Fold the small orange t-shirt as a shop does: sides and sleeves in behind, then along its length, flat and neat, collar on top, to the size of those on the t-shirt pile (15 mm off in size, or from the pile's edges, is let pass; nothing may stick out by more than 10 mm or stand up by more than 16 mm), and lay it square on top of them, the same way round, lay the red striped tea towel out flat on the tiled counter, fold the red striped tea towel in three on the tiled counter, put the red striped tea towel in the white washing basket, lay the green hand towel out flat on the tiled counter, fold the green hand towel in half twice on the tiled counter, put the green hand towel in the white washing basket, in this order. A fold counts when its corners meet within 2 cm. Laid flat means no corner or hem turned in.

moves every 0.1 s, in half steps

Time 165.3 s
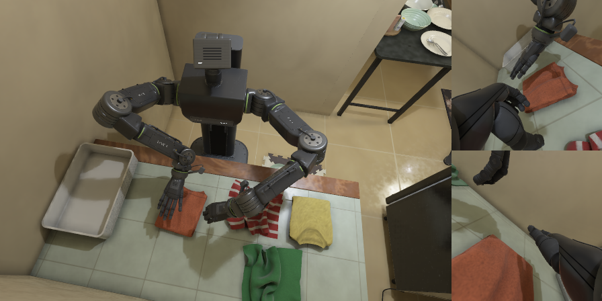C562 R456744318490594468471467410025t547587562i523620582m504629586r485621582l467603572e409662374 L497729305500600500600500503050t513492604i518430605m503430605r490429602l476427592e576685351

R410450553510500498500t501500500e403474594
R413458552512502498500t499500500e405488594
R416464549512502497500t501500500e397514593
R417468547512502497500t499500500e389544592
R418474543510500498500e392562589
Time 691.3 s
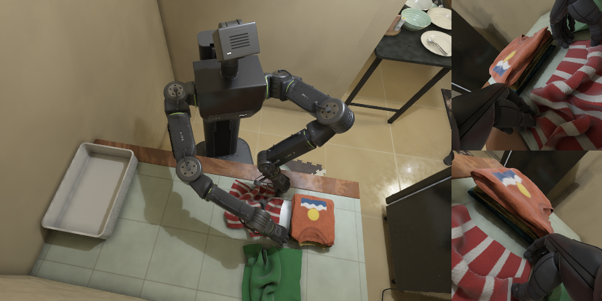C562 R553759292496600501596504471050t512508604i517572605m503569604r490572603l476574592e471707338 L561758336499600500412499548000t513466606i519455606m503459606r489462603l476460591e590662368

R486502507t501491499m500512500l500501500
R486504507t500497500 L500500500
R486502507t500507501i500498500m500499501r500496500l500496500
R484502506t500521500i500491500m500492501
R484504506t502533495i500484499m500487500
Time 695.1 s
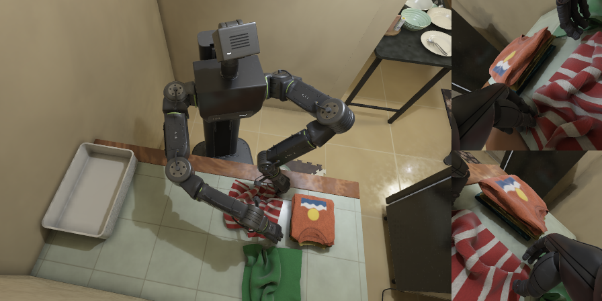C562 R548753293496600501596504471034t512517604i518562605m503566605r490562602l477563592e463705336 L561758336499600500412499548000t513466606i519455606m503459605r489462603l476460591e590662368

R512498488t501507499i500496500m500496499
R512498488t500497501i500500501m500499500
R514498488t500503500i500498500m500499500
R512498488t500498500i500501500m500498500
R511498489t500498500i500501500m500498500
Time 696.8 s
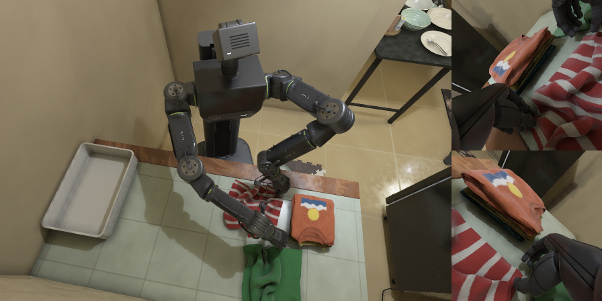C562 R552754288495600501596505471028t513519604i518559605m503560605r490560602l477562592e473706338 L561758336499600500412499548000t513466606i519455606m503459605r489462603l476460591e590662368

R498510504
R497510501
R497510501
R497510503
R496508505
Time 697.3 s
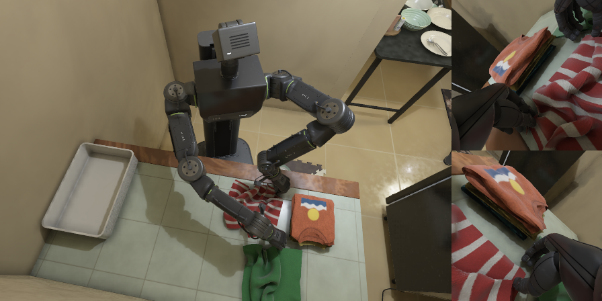C562 R552757288495600501596505471028t513519604i518560605m503560605r490560602l477562592e473707338 L561758336499600500412499548000t513466606i519455606m503459605r489462603l476460591e590662368

R494508504
R494508504
R492510503
R493508506
R494506504
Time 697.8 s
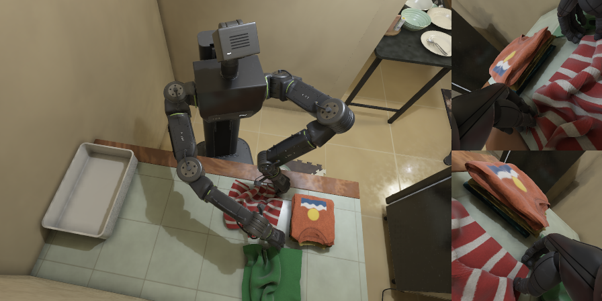C562 R551759288495600501596505471028t513519604i517560605m503560605r490560602l477562592e472708338 L561758336499600500412499548000t513466606i519455606m503459605r489462603l476460591e590662368

R499498502
hold
hold
L499498502
hold
hold
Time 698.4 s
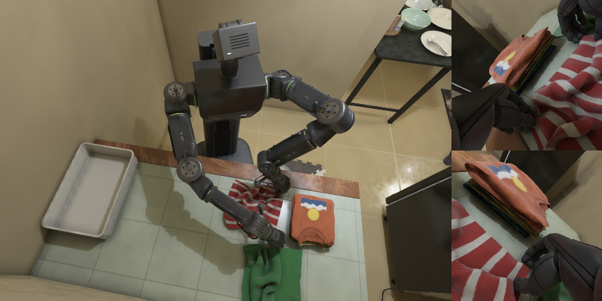C562 R551759288495600501596505471028t513519604i517559605m503560605r490560602l477562592e472708338 L561758336499600500412499548000t513466606i518455606m503459605r489462603l476460591e590662368

hold
R498500504
R498502504
R498504504
R497506501
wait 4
R497504503
hold
Ri500501501
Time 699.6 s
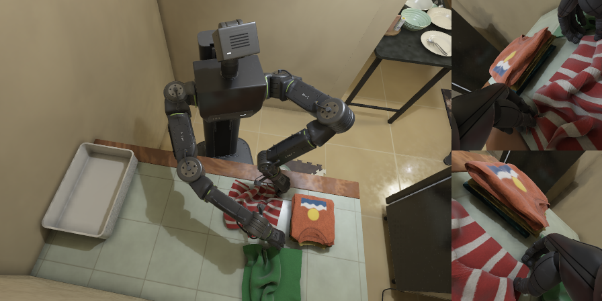C562 R551759288496600501596504471028t513519604i517559605m503559605r490560602l477562592e472708338 L561758336499600500412499548000t513466606i518455606m503459605r489462603l476460591e590662368

hold
hold
R499506502501500503500
Ri501501500
hold
R497506503
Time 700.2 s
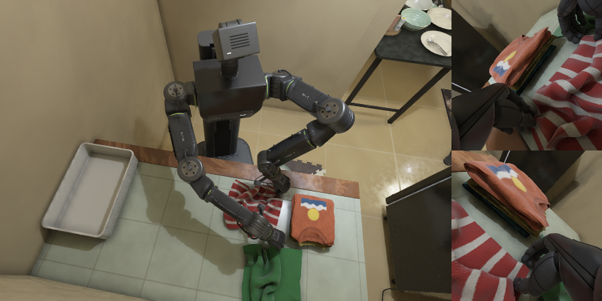C562 R551759288495600501596505471028t513519604i518559605m503559605r490560602l477562592e473708338 L561758336499600500412499548000t513466606i518455606m503459605r489462603l476460591e590662368

R497504503500500500500
R496504505499500497500
Ri500502500
hold
Ri500502501
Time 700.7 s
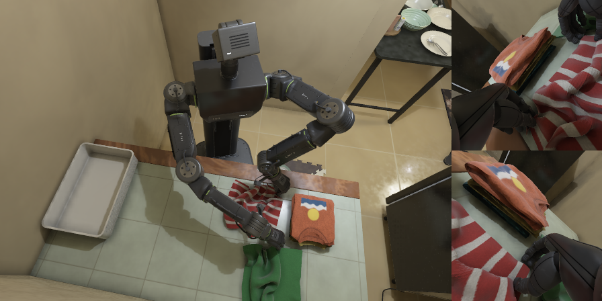C562 R551759288497600501596503471028t513519604i518559605m503560605r490560602l477562592e471709338 L561758336499600500412499548000t513466606i518455606m503459606r489462603l476460591e590662368

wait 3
Rt500504500i500496500m500496500r500496500l500496500
R497506503i500494500l500495500
R494506504t500504500m500495500r500496500l500495500
R491504505t500504500i500493499m500495500r500496500l500495500
R489504504i500492499m500495500r500496500l500495500
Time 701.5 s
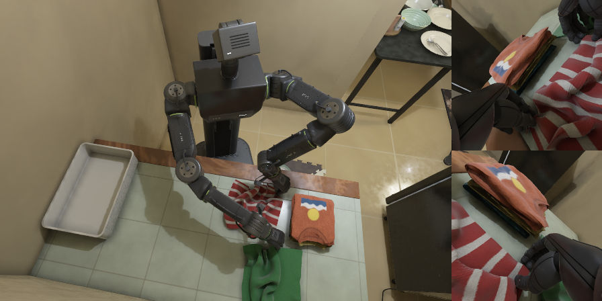C562 R551759288497600501596503471019t513524604i518556606m503554605r490555602l477556592e470709338 L561758336499600500412499548000t513466606i518455606m503459606r489462603l476460591e590662368

R489504504t500503500m500495500r500496500l500495500
R492504503t500504500i500495500m500495500r500496500l500495500
R492504503i500495500m500495500r500496500l500495500
R492504503t500504500i500495500m500495500r500496500l500495500
R491504505t500505500i500494500m500495500r500495500l500495500
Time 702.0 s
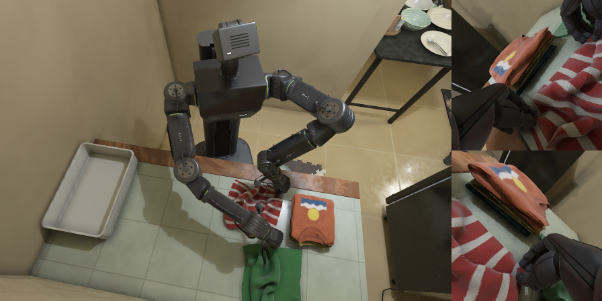C562 R550759289497600501596503471006t513528604i518548606m503546605r490548602l476547592e469709338 L561758336499600500412499548000t513466606i518455606m503459606r489462603l476460591e590662368

R491504505i500494500m500495500r500495500l500495500
Rt499505500i500494499m500495500r500495500l501495500
R495506502500500500500t500505500i500493498m500494500r500495500l501495500
Rt500505500r500495500
Rt500506499r500496500
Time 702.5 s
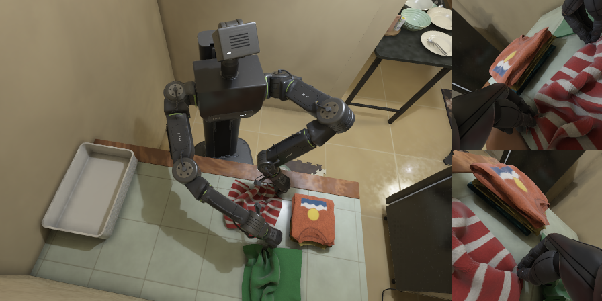C562 R549759289497600501596503471000t513533605i518542606m503539606r489541602l477540592e468709337 L561758336499600500412499548000t513466606i518455606m503459606r489462603l476460591e590662368

R497504501t501513495i499493497m501496497
Rt503526488i498486494m501493496
Rt505535479i497481490m501490494
Rt506533479m501490494
hold
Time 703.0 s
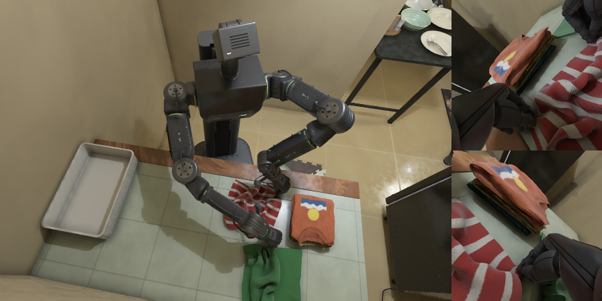C562 R549759289497600501596503471000t512542602i518539604m503537605r490538602l477539592e468709337 L561758336499600500412499548000t513466606i518455606m503459605r489462603l476460591e590662368

Rt506529481i497482490
R498502504
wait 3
R497496503 L499494502
R497490503 L497490501
R497484503 L497482503
R496478505 L497480503
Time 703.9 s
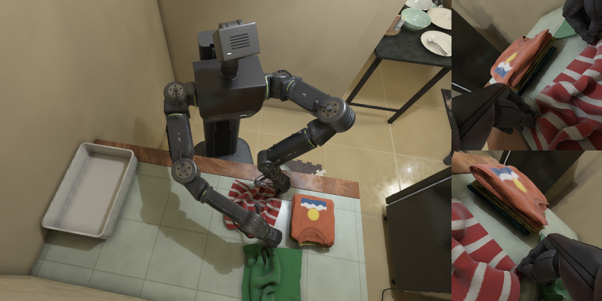C562 R549757289497600501596503471000t512543602i518539604m503537605r490538602l477539592e467709337 L561756336499600500412499548000t513465606i519454607m503461605r489462603l476460591e590661369

R496476505 L496476505e494482508
R494474504 L494476504e488474508
R494476504 L495476502e483470508
R494476504 L495476502e485472509
R497478503 L497478503e490478509
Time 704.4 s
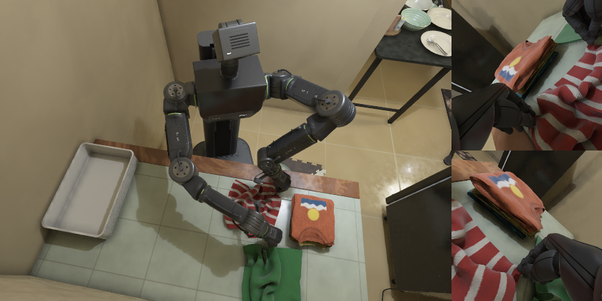C562 R548753289497600501596503471000t512543602i518539604m503537605r490538602l477539592e466706336 L560751336499600500412499548000t513465606i519454607m503461605r489462603l476460591e589656371

R497480503 L497480503
R498486504t501493503i500503501m500504500r500504500l500504500
Rt500493502
Ri501502500
Rt499496500
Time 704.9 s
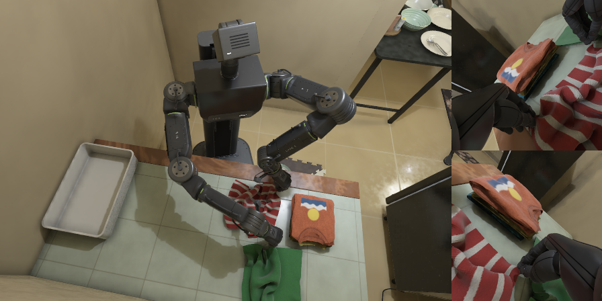C562 R548751289497600501596503471000t512540603i519543606m503539604r490542602l477543592e465705336 L560750336499600500412499548000t513465606i519454607m503461605r489462603l476460591e588654372

Rt499499499i500498499
Rm499502501 L499498502
Ri500498500
Rl500501500
R499498502t499494501i501502501m499506502r500504500l499505500
R500496500t499484502i500511502m499513502r500511500l499512501
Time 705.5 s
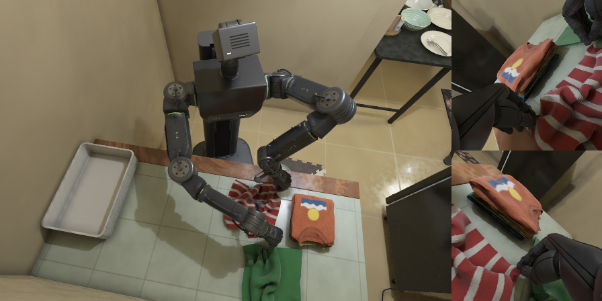C562 R548751289497600501596503471000t512540602i520543606m503540605r490543602l477545592e465705336 L560749336499600500412499548000t513465606i519454607m503461605r489462603l476460591e588653372

R500494500t498478501i501515501m499516502r500514500l500514500
R498494499t499483501i499516500m500515500r500509500
R498494499t500491500i499512499m501509499r500508500l501507499
R498492499t501497500i498505499l500504500
R500492500t501499501l500503500
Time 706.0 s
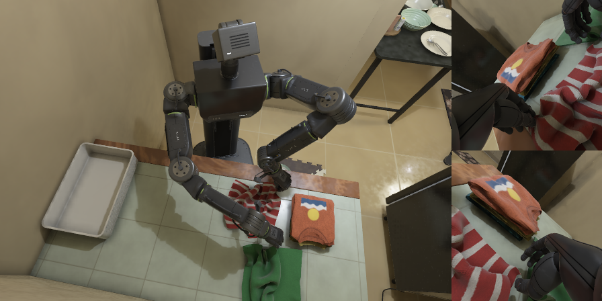C562 R548750289497600501596503471029t511519603i519561607m503560605r489559602l477560592e466704336 L560749336499600500412499548000t513465606i519454607m503461605r489462603l476460591e588653372

R500492500t501500501
R500494500
R498494499t501501500i499499499m501500500
hold
hold
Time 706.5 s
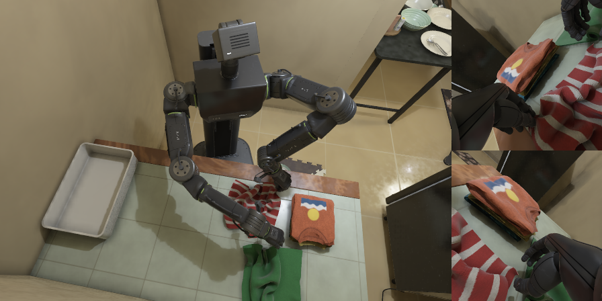C562 R548749288497600501596503471028t512519604i518559605m504560605r489560602l477562592e466704336 L560749336499600500412499548000t513465606i519454607m503461605r489462603l476460591e588653372

R499498502
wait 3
R499500502
R502504501499500497500
R504508502499502497500
R504510502499502497500
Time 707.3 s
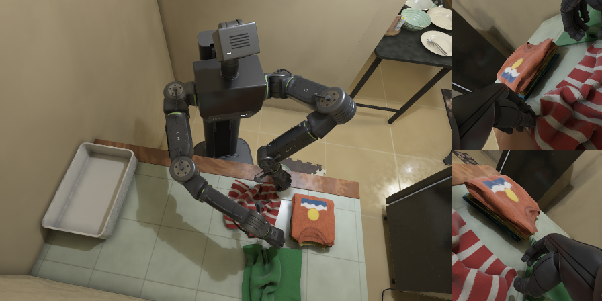C562 R549750288498600501596502471028t512519604i517559605m504560605r489560602l477562592e467704336 L560749336499600500412499548000t513465606i519454607m503461605r489462603l476460591e588653372

R504512502499502497500
R504512500499502497500
R504510502499502497500
R502510501499502497500
R501510503499502497500
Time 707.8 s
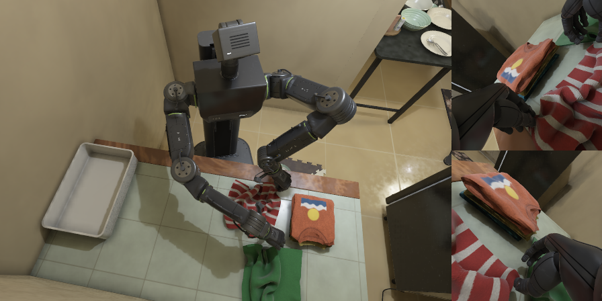C562 R550752288499600500595501469028t512519604i517559605m504560605r489560602l477562592e467706337 L560749336499600500412499548000t513465606i519454607m503461605r489462603l476460591e588653372

R501512503499502497500
R501512503499502497500
R499512502499502497500
R499510502
R497510501
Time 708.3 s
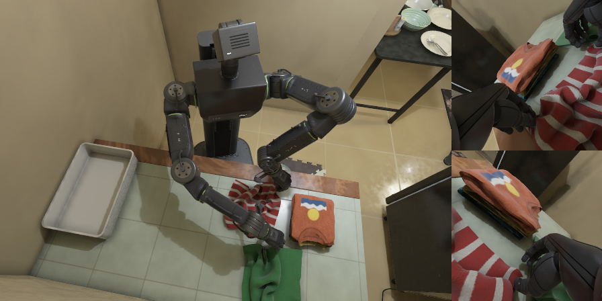C562 R550755287501600500595499468028t512519604i517559605m504560605r489560602l477562592e467708337 L560749336499600500412499548000t513465606i519454607m503461605r489462603l476460591e588653372

R497510501
R497512503
R498512504
R496512505
R496512505
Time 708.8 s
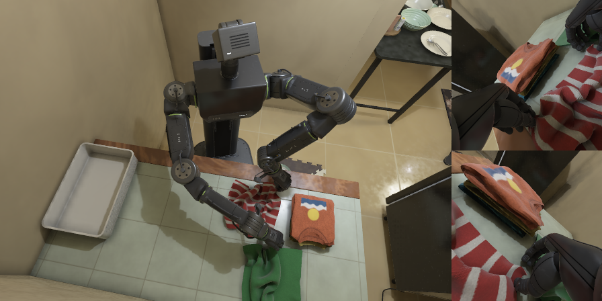C562 R550758288501600500595499468028t512519604i517559605m504560605r489560602l477562592e467710337 L560749336499600500412499548000t513465606i519454607m503461605r489462603l476460591e588653372

R494512504
hold
R497504503
R499498502t501499501
hold
hold
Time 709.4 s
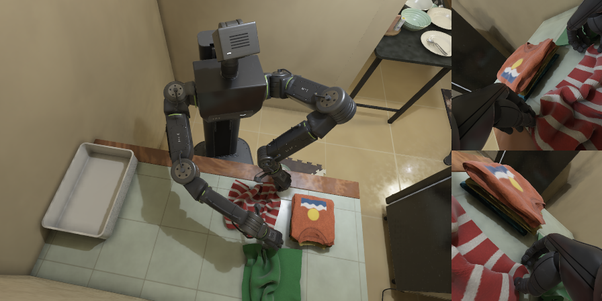C562 R550759288501600500595499468028t512519604i517559605m504560605r489560602l477562592e467710337 L560749336499600500412499548000t513465606i519454607m503461605r489462603l476460591e588654372

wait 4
R499502502t501499500
R499504502
R498506504
hold
hold
hold
R499504502
hold
Rt502498501
hold
hold
hold
Rt501504500i500496500m500496500r500496500l500496500
R497506503t500505500i500495500m500495500r500495500l500495500
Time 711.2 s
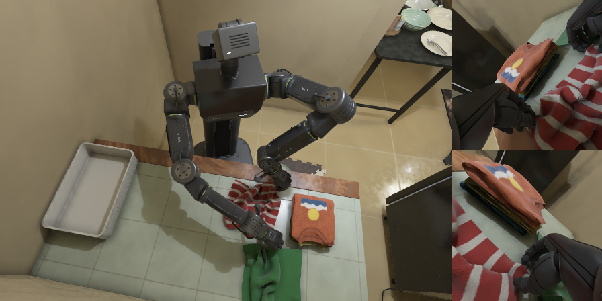C562 R550759288501600500595499468027t513520605i517559605m504559605r489559602l477561592e467710337 L560749336499600500412499548000t513465606i519454607m503461605r489462603l476460591e588654372

R494504504t500506500i500495500m500495500r500495500l500495500
R491504505t500506500i500495500m500495500r500495500l500495500
Rt500505500i500495500m500495500r500495500l500495500
R492504503t500506500i500495500m500495500r500495500l500495500
R491504505t500506500i500495500m500495500r500495500l500494500
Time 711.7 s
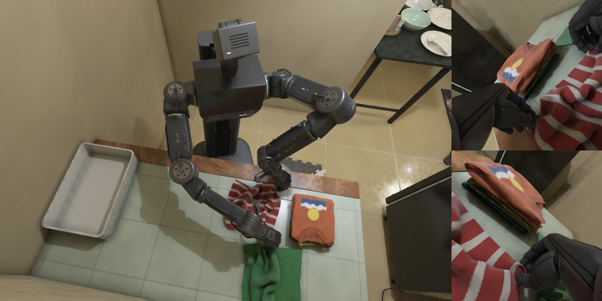C562 R548759288501600500595499468011t512526605i517550605m504551605r489550602l477553592e465710337 L560749336499600500412499548000t513465606i519454607m503461605r489462603l476460591e588654372

R491504505t500506500i500495500m500495500r500495500l500494500
R491504505t500506500i500495500m500495500r500495500l500494500
Rt500507500i500494500m500494500r500495500l500494500
R492506503t501508499i500493499m500493499r500494500l500494500
Rt501507499i500492498m500493499r500494500l501495500
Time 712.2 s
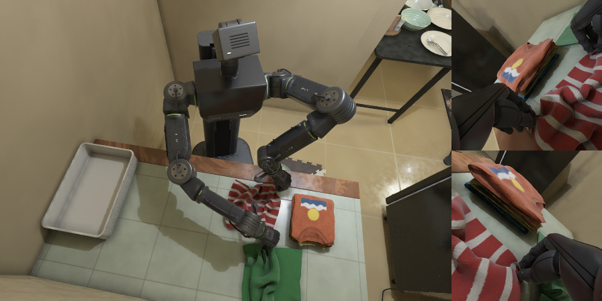C562 R547758289501600499595499468002t511531606i518546607m504546607r489543602l476544592e463711337 L560749336499600500412499548000t513465606i519454607m503461605r489462603l476460591e588654372

R495504502t501508498i500495498m500497498
R497504503t503524492i499488495m500493496
Rt506536483i498482492m501490495
Rt507543476i497479489m501488493
hold
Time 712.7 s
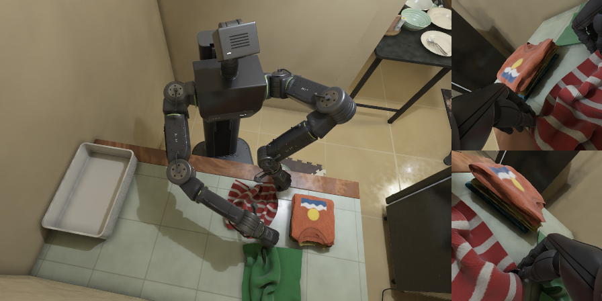C562 R547758289501600500595499468000t510533606i518542605m505543606r489538602l477540592e463711337 L560749336499600500412499548000t513465606i519454607m503461605r489462603l476460591e588654372

hold
hold
Rt511534480m502482491
Ri498486492
R497504501t511530481
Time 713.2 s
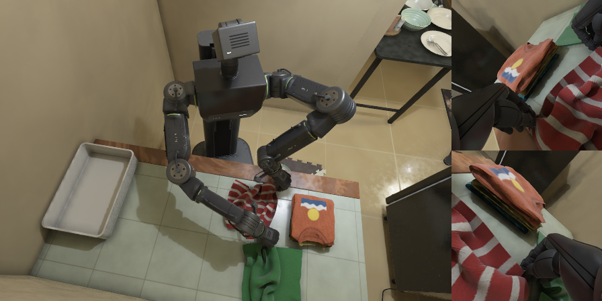C562 R547758289501600499595498468000t505544602i517535603m501549608r489538602l477540592e463711337 L560749336499600500412499548000t513465606i519454607m503461605r489462603l476460591e588654372

R497498501
R496492500
R495484502
R497478503
R496472505
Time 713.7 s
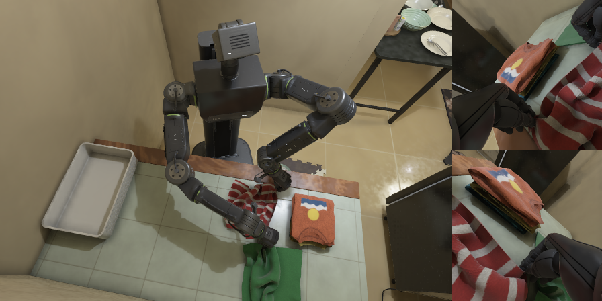C562 R546756289501600500595499468000t505544602i517535603m501549608r489538602l477540592e462710337 L560749336499600500412499548000t513465606i519454607m503461605r489462603l476460591e588654372

R496472505
R496474505
R497476503
R497478503
R497484503
